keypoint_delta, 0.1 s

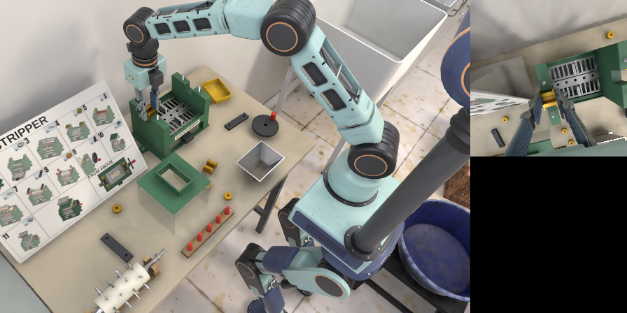R -144 827 763, 0 100 0, 65 0 76, 30. Base. Camera 1749, 11 80 60, 99 -13 0

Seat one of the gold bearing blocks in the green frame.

R500505500520500523480500477 B500500500
